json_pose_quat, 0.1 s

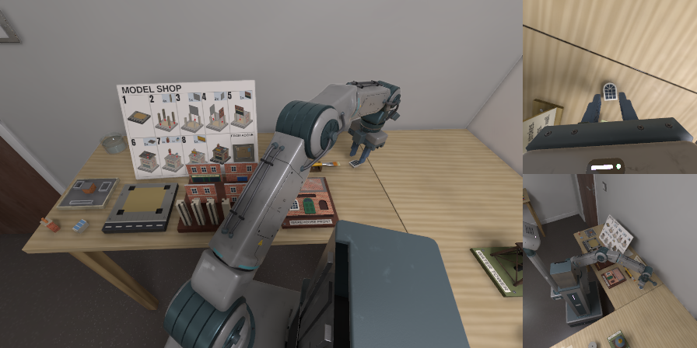R -242 -586 43, 0 1 -100, -66 75 0, 33. Base. Head -76 46. Camera -57 72 570, 17 -67 -72, -97 -24 0
{"arm": {"position": [-0.242, -0.586, 0.043], "rotation": [0.003, -0.355, 0.935, 0.002], "gripper": 0.033}, "base": [0.000, 0.000, 0.000], "head": [-1.327, 0.804]}

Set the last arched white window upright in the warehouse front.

{"arm": {"position": [-0.242, -0.586, 0.040], "gripper": 0.046}}
